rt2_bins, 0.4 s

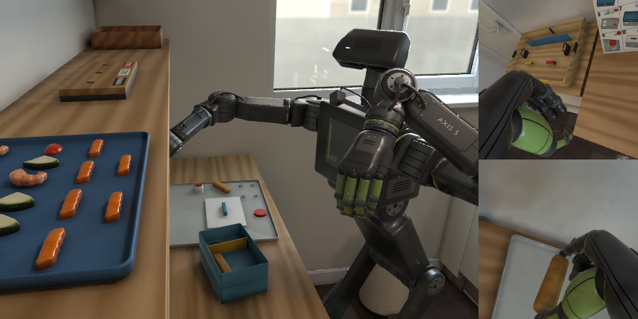R 648 -264 138, 1 0 -100, 78 -62 1, 58, tips 15 -3 125, 15 98 126, 6 44 70, -10 41 62, -22 40 56. L 372 334 373, -1 0 -100, -90 -43 1, 18, tips 15 -30 125, 21 -63 125, 5 -63 125, -12 -63 122, -27 -66 109. Base. Camera 837 819 740, -40 -82 -40, -90 44 0

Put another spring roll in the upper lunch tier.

0 110 161 128 127 128 185 139 128 128 128 128 128 128 128 128 128 128 128 128 128 128 128 128 128 128 128 128 128 206 128 128 128 128 128 128 128 128 128 128 128 128 128 128 128 128 128 128
